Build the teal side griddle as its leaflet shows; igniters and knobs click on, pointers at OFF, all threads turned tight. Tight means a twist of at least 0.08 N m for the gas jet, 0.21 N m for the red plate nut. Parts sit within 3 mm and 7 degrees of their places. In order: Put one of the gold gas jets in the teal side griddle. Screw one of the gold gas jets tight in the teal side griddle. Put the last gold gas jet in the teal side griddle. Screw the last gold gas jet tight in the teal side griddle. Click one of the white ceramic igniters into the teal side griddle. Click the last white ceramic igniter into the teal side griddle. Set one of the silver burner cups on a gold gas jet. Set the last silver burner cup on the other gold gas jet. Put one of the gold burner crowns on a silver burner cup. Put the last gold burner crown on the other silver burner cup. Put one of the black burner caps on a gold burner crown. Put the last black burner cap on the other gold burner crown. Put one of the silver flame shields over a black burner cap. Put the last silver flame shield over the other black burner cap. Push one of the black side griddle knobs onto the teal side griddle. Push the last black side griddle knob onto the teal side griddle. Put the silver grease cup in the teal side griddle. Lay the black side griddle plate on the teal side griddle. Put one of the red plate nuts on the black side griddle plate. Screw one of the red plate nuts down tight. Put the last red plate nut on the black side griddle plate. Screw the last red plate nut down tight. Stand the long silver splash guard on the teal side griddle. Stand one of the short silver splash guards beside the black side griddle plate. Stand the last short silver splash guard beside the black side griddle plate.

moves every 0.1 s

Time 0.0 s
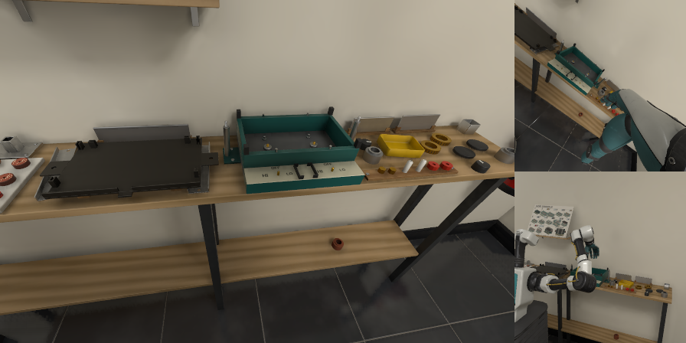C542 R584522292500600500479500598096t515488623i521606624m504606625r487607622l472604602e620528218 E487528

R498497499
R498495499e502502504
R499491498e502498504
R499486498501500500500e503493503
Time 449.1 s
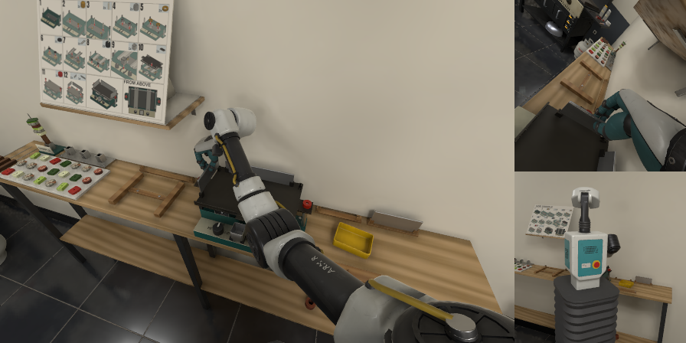C541 R458621397495600508406492533000t514541624i524554625m506555625r489543556l478542551e506600316 E472540

R499503497
R499502496
R499502497499500500500
R500503499498500500500t502516494
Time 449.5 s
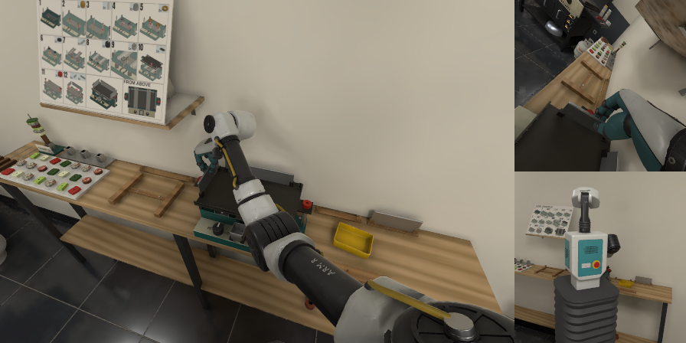C541 R458623396495600508406492533000t514541624i524554625m506555625r489543556l478542551e506601315 E472540

R500503501496500501500
R501502501
R500499500498500501500
R500498498
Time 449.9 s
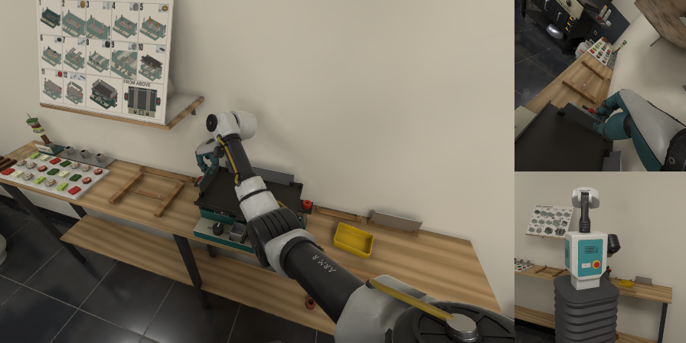C541 R458624397493600504406492533000t514541624i524554625m506555625r489543556l478542551e507599316 E472540

hold
hold
hold
R499501499
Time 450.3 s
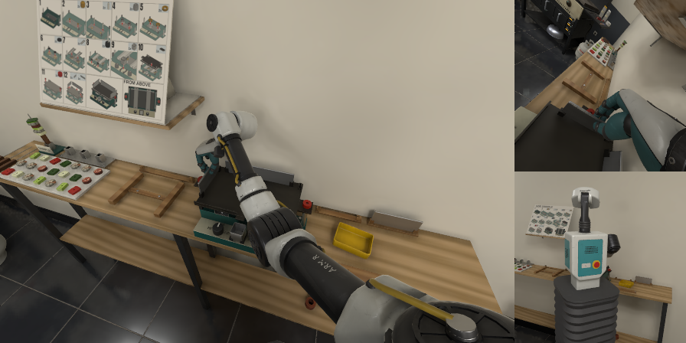C541 R458624397493600504406492533000t514541624i524554625m506555625r489543556l478542551e507599316 E472540

R499504499
R499506499
R499506499t501512496i499494498m500494498
Rt500504499i500498499m500498499
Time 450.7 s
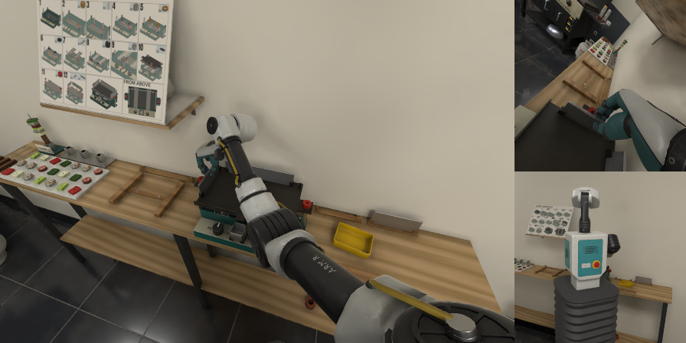C541 R458626397493600505406492533000t515541625i524554625m507555625r489543556l478542551e507600316 E472540

Rt500499500i500501500m500501500
Rt500497500i500504500m500504500
Rt500495500i500505500m500505500
Rt500491499i500508500m500508500r500498504l501498503
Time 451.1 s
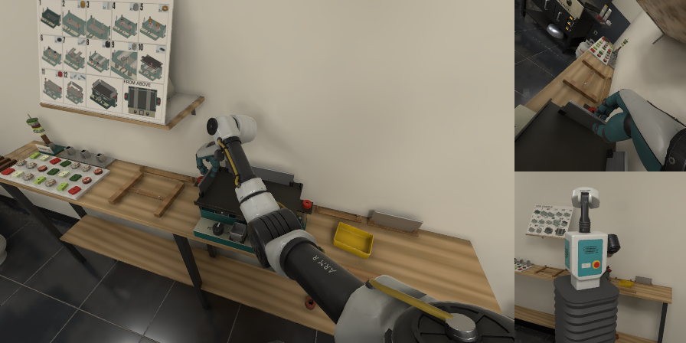C541 R458627397493600504406492533007t514536625i524559625m507559625r489543556l478542551e507600316 E472540

Rt500493500i500505500m500504500r500499504l500499503
Rr500498507l500499504
Rt501499500
Rr500501503
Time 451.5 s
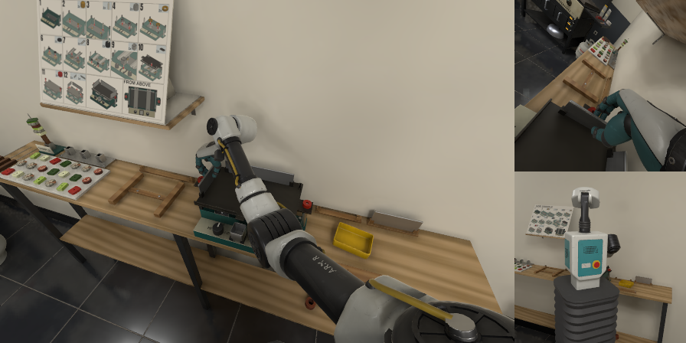C541 R458627397493600504406492533016t515531624i524562625m507562625r490540563l478541556e507600316 E472540

Rr500500502l501498503
R500492498r500500502l501498503
R500485498l501499503
R500481499r500500501
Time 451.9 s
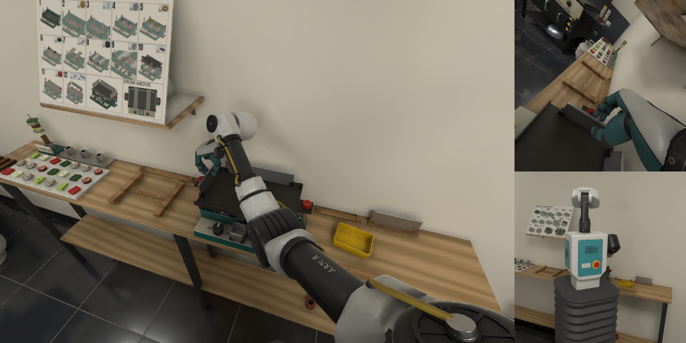C541 R458624397493600504406492533016t515531624i524562625m507562625r490541565l479539559e507599316 E472540

R499483499
R499489498
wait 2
R500498499
hold
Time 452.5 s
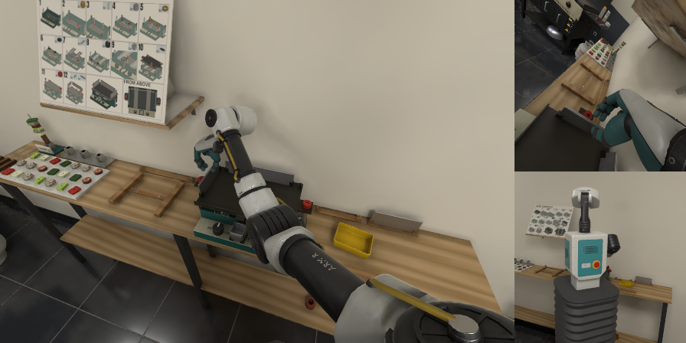C541 R458621397493600504406492533016t515531624i524562625m507562625r490540566l479539559e506598317 E472540

R506495497501502500500
R515491494502505501500
R529493490503510501500
R544501486504515502500
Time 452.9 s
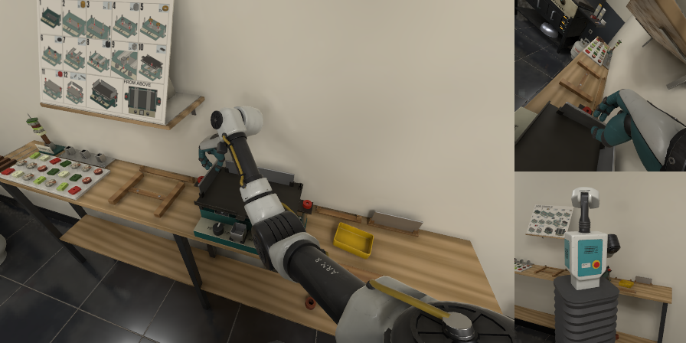C541 R464619395493599507409491539016t515531624i524562625m507562625r490540566l479539559e511603315 E472540

R553507484505518503500
R556510483506519503500
R548511484505516503500
R534514488503511502500
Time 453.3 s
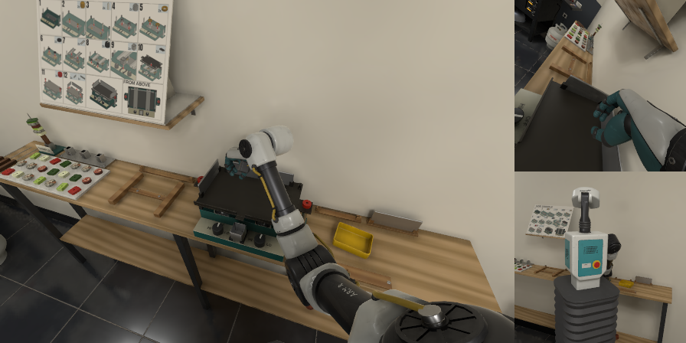C541 R484623390492598517421483559016t515531624i524562625m507562625r490540566l479539559e529619304 E472540

R519512493502506501500
R507506497501503500500
hold
hold
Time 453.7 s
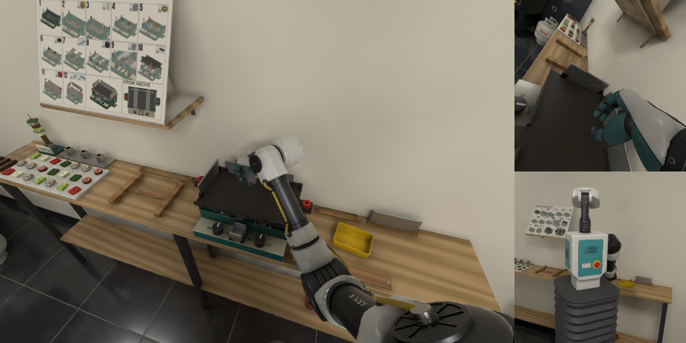C541 R489626389491598519425481564016t515531624i524562625m507562625r490540566l479539559e535622300 E472540

hold
hold
B496500500
B485500500
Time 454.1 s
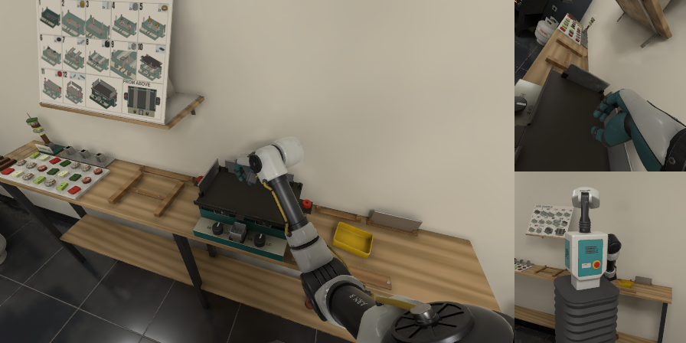C541 R490626388492598518425482564016t515531624i524562625m507562625r490540566l479539559e535622300 E472540

B469501499
B455501499
B447501498
B445501498
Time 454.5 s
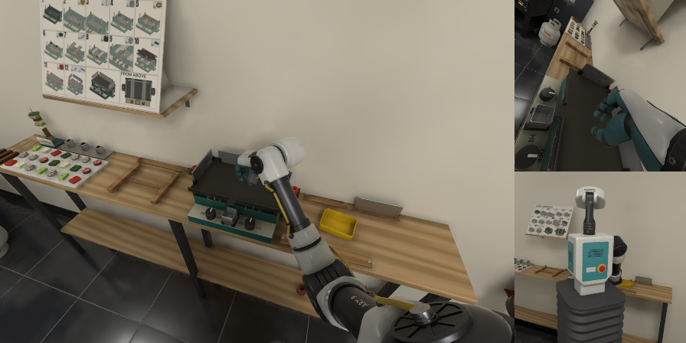C541 R490625387492598519425481564016t515531624i524562625m507562625r490540566l479539559e534622302 E472540

R498500501 B447502498
B457501499
B472501499
B488500500
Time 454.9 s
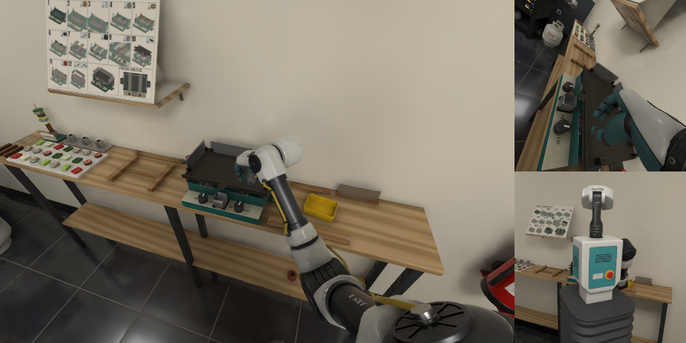C540 R489625390491598519425481563016t515531624i524562625m507562625r490540566l479539559e533622304 E472540

hold
hold
hold
hold
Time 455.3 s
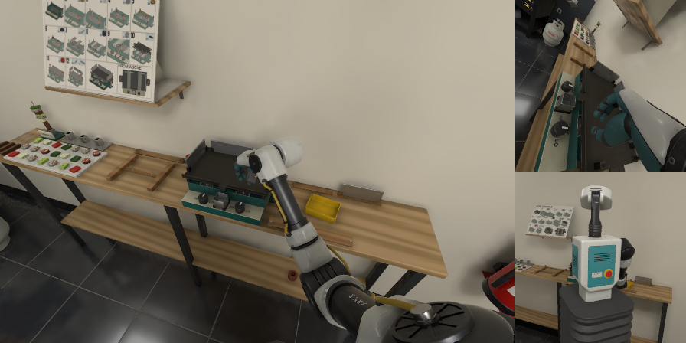C541 R490627388492598518425482564016t515531624i524562625m507562625r490540566l479539559e535622299 E472540

hold
hold
hold
hold
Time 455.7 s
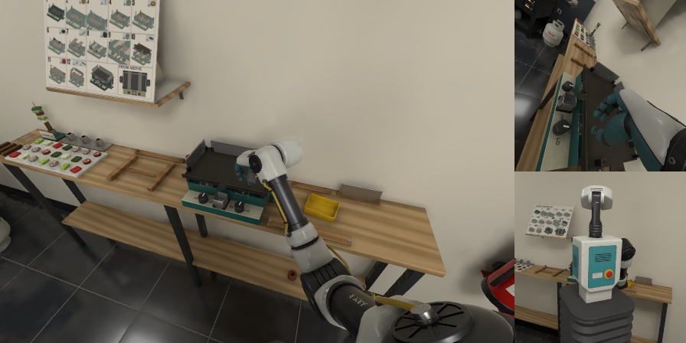C541 R489626389492598519425481564016t515531624i524562625m507562625r490540566l479539559e535622300 E472540

hold
hold
R509493499501503500500
R520489500502506501500
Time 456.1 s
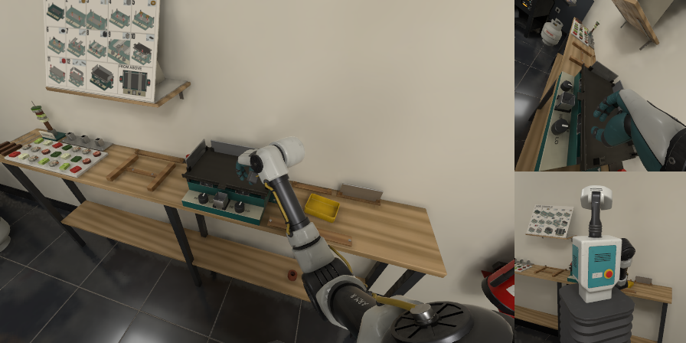C541 R492625389492598520427481565016t515531624i524562625m507562625r490540566l479539559e536622300 E472540

R536493502504511502500
R547502504504514503500
R553507505505516503500
R554508505505517502500
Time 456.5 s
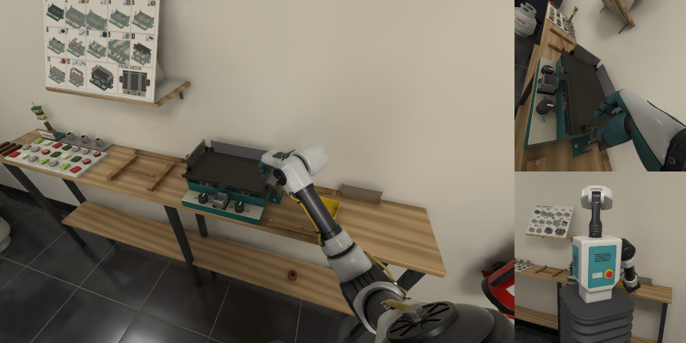C541 R510626391493596527442474577016t515531624i524562625m507562625r490540566l479539559e555622296 E472540

R553507504505516502500
R553508504505516503500
R553507505505516503500
R552508505505517502500
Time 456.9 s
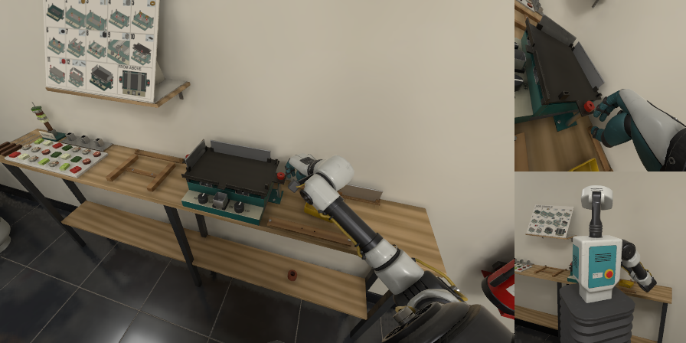C541 R532629394496594534461467586016t515531624i524562625m507562625r490540566l479539559e578615289 E472540

R553508505505517502500
R553509505505517502500
R553508505505516503500
R552508505505517503500
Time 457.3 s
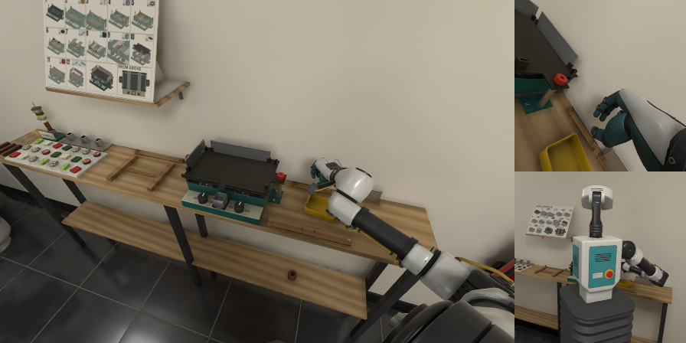C541 R553633396501591541482460590016t515531624i524562625m507562625r490540566l479539559e594603284 E472540

R553508506506517503500
R553508506506517503500
R553508506505517503500
R553507506505517503500
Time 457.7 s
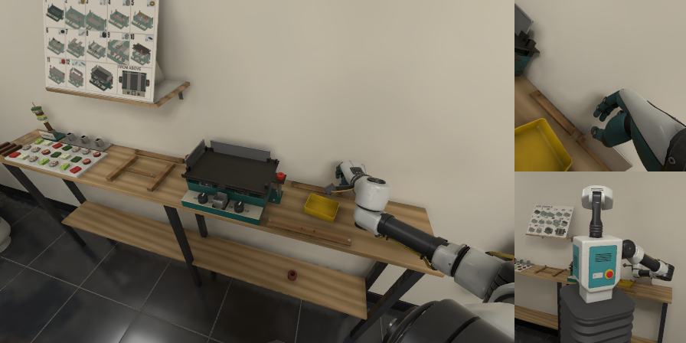C541 R575637399508588546505453588016t515531624i524562625m507562625r490540566l479539559e601592282 E472540

R552507505505517503500
R550508505505516502500
R538510504504513502500
R524512502502509501500
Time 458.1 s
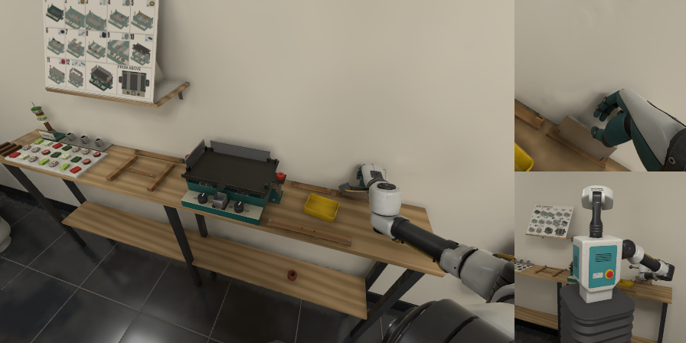C541 R593641401514586549523449583016t515531624i524562625m507562625r490540566l479539559e602592281 E472540

R510509500
R503503500
R500499500501500500500
hold
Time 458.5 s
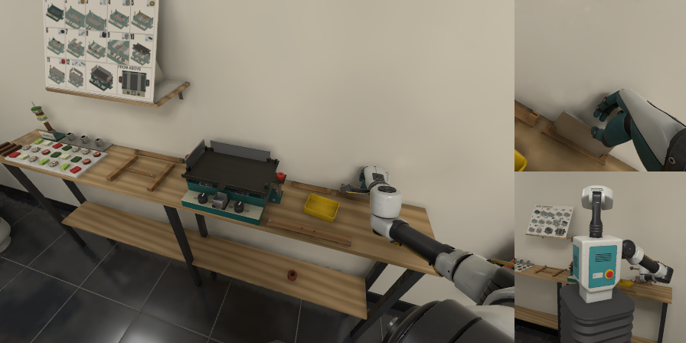C541 R595643401515586550525448582016t515531624i524562625m507562625r490540566l479539559e600596281 E472540

R499499499m500501500
hold
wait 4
R498498500m500501501
hold
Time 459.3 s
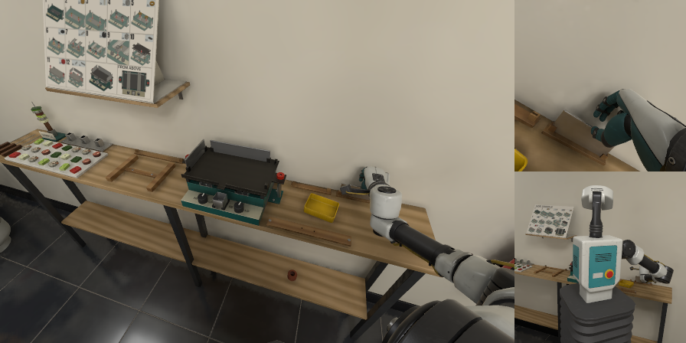C541 R595643401515585550525448582016t515531624i524562625m506563625r490540566l479539559e600596281 E472540

hold
hold
R500507500
R500515500
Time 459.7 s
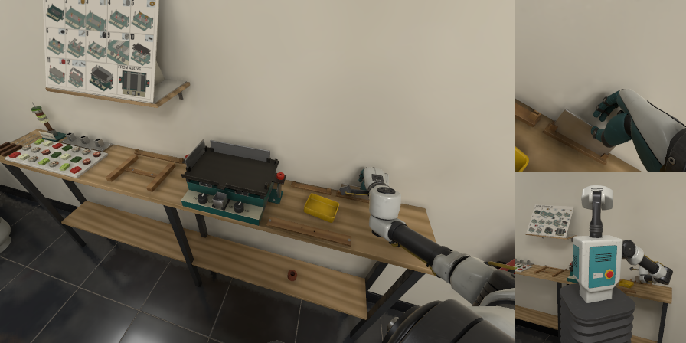C541 R595645401515585550525448582016t515531624i524562625m506563626r490540566l479539559e599597281 E472540

R500519500
R499515500m499501500
R499509499
hold
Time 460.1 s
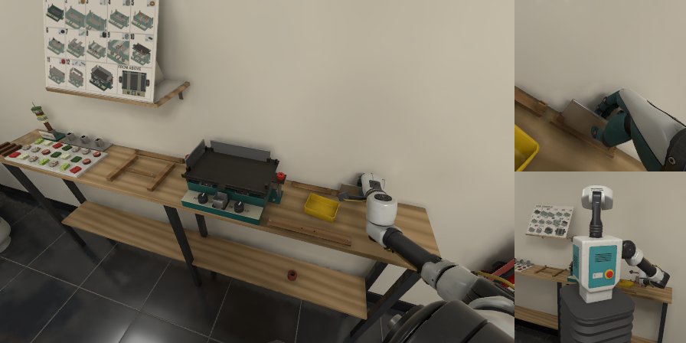C541 R595651401515585550525448582016t515531624i524562625m506563625r490540566l479539559e595603280 E472540

hold
R499498500t500504500i500496500m501496500
R499498500499500500500m501495500
Rt500504500i500495500m501495500
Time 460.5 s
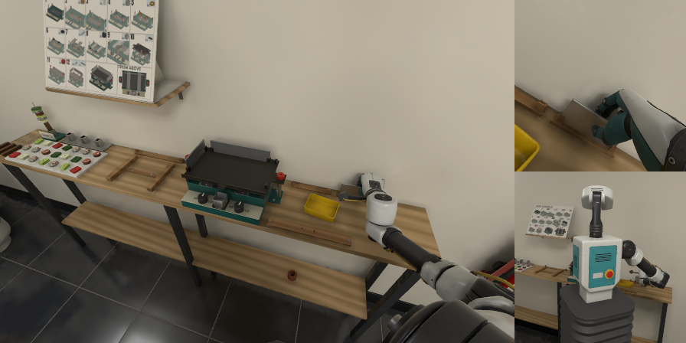C541 R595651401515586549525449582009t515534624i524559625m506559625r490540566l479539559e594604280 E472540

Rt500504500i500495500m500495500
Rt500504500i500495500m500495500
Rt499500500i500495500m500494500
Rt500503499i499498499m500499499
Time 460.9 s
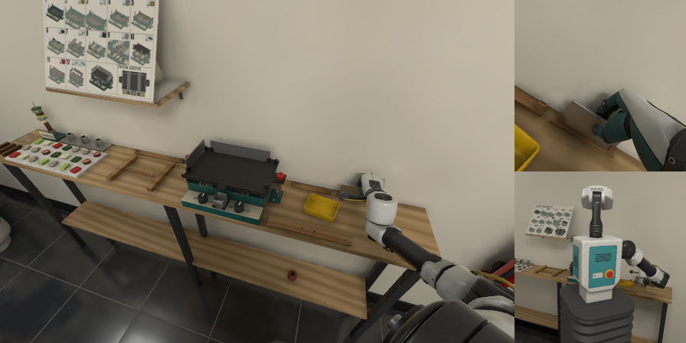C541 R595651401515586549525449582004t515535625i524555626m507553626r490540566l479539559e594604280 E472540

Rt501510497i498496498m499498498r500500498l500500499
Rt502517494i498495497m499496497r500500497l501500497
Rt502517494i499494498m499494497
Ri499493498r500500497l501501497
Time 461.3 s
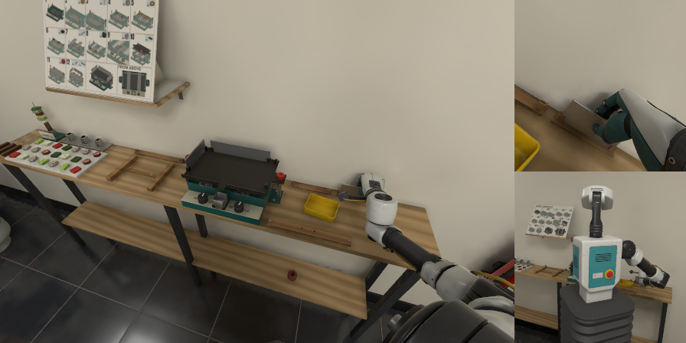C541 R595651401515586549525449582001t515538624i524554625m506553625r490540563l479539557e594604280 E472540

Rm500494497r500500497
R499496500l500500498
R499490500r500500497l500500498
R499482500
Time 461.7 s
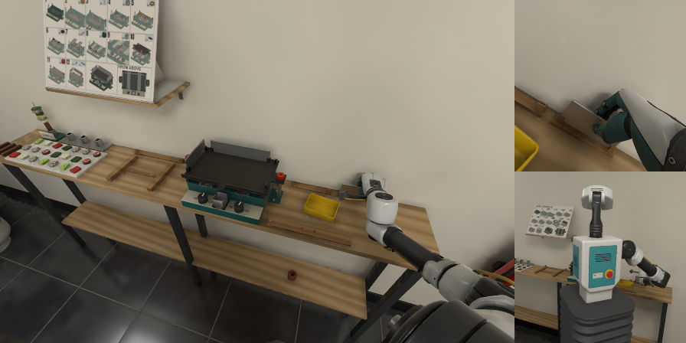C541 R595649401515586549525449582000t515538624i524553625m506553624r490540560l479540554e595603280 E472540

R499477497r500501497l500501498
R498478494
R497486494
R497493497t501515495m499494498r500501498l500501499
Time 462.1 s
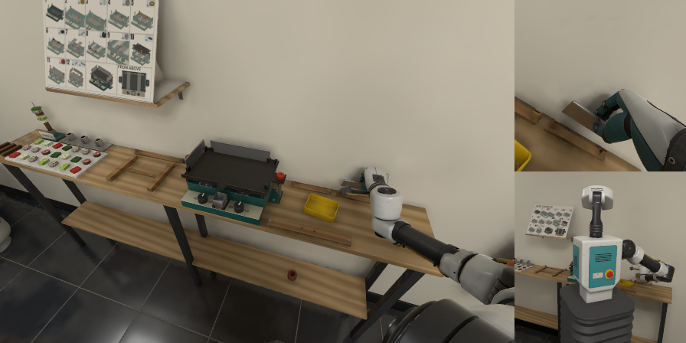C541 R594643399515586549525449582000t515539624i523552625m506552624r490541557l478541552e601593280 E472540

hold
hold
hold
R488491500499496499500
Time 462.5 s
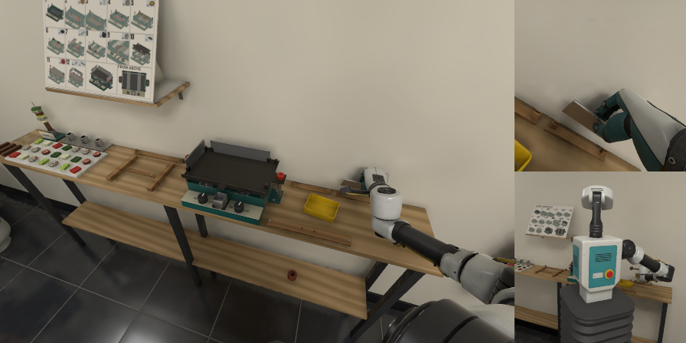C541 R594643399515586549525449582000t515539624i523552625m506552625r490542556l478541551e601593280 E472540

R475483500498491498500
R461477501496486497500
R453476502494483497500
R448475503494482497500
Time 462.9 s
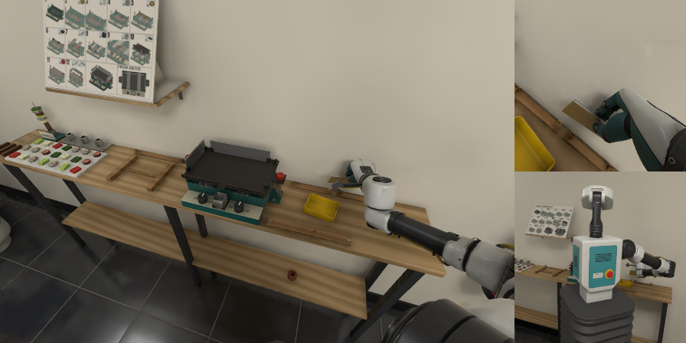C541 R578635400509588546506453588000t515539624i523552625m506552625r490542556l478541551e604587283 E472540

R449475503494481497500
R453478502494481497500
R458480502494481497500
R464484502495481497500
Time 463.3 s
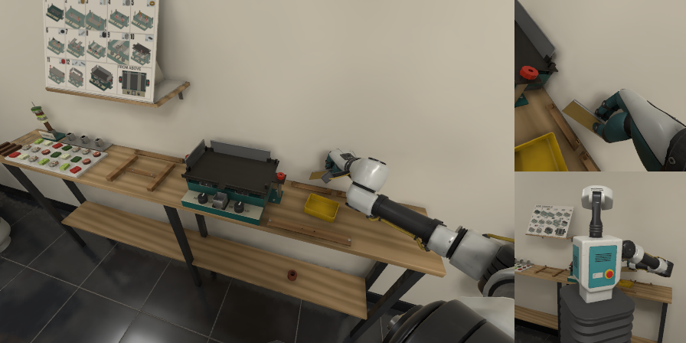C541 R560627401501592540481461590000t515539624i524552625m506552625r490542556l478541551e601588287 E472540

R470486503495481497500
R476489503495481497500
R480491503495481496500
R484493503495481496500
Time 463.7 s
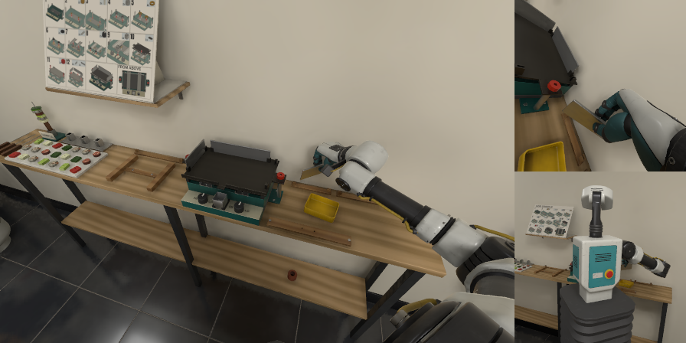C541 R551624402496594533457469585000t515539624i524552625m506552625r490542556l478541551e597591292 E472540

R484493503495481497500
R481493503495481497500
R477492503495481497500t500515494m500494497r500501500
R471490503495481497500
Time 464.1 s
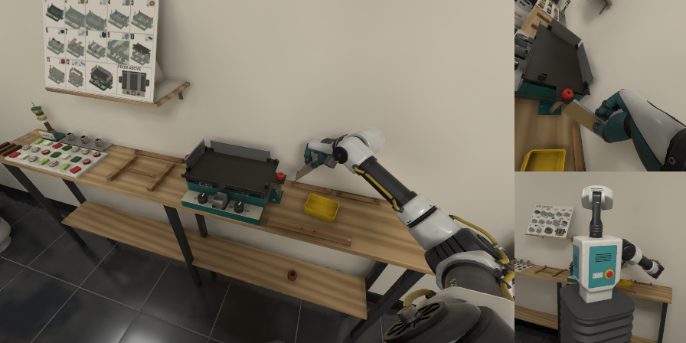C541 R543621404492597525435476572000t515539624i524552625m506552625r490542556l478541551e589595299 E472540

R468489503495481497500
R464489503496481497500
R462488504496481497500
R460487504495481496500
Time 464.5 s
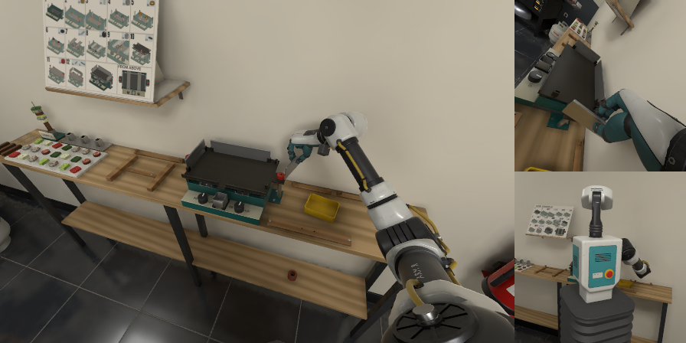C541 R530618405491598516418483554000t515539624i524553625m506552625r490543556l478541551e572600310 E472540

R458487504495481496500
R458489503495481496500
R460493502495482497500
R471504501496487498500
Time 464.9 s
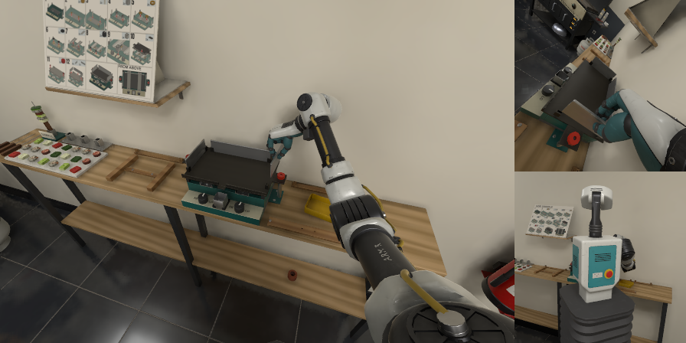C541 R514615407492599507406490532000t515539624i524553625m506552625r490543556l478541551e549596322 E472540

R484514499498493499500
R495514498
hold
R500500499
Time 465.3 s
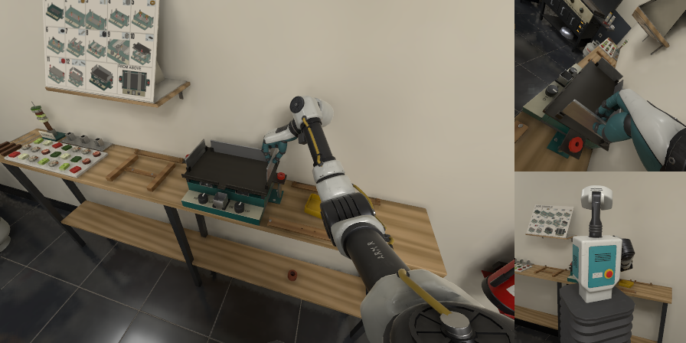C541 R511620407493600505405491529000t515539624i524553625m506552625r490543556l478541551e544596324 E472540

hold
hold
hold
hold
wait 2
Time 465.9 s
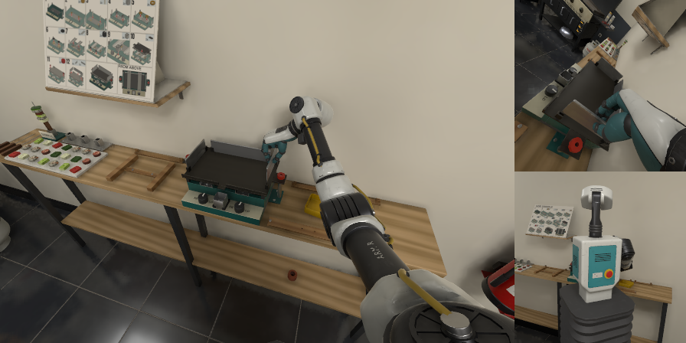C541 R511620407493600505405491529000t515539624i524553625m506552625r490543556l478541551e544596324 E472540

hold
R500498497
hold
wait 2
R500498498501500500500
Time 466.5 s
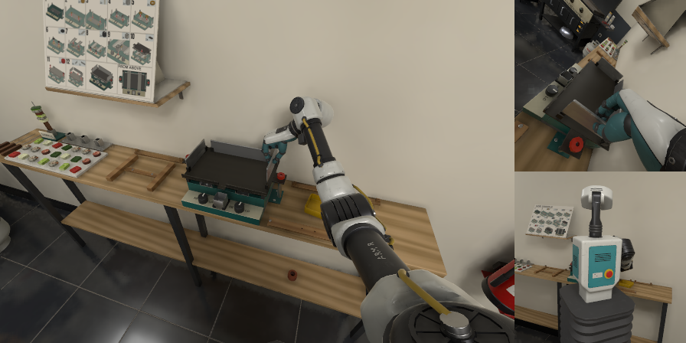C541 R511620407493600506405491529000t515539624i524553625m506552625r490543556l478541551e545596323 E472540

R501500497506500501500
R502502495510500502500
R501503495509500502500
R500502496
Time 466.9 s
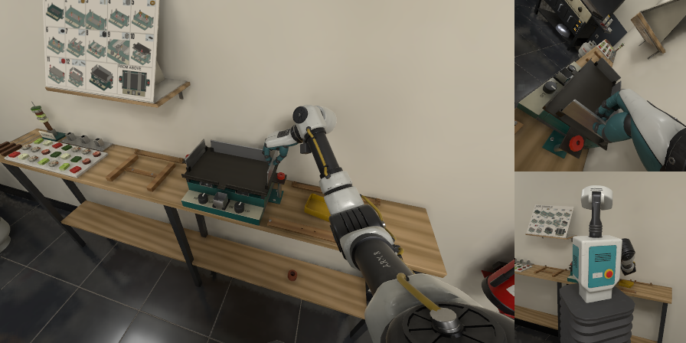C541 R512622406491598516405486528000t515539624i524553625m506552625r490543556l478541551e549601320 E472540

R499503497
R498503497
R499503497499500500500
R500503498498500500500
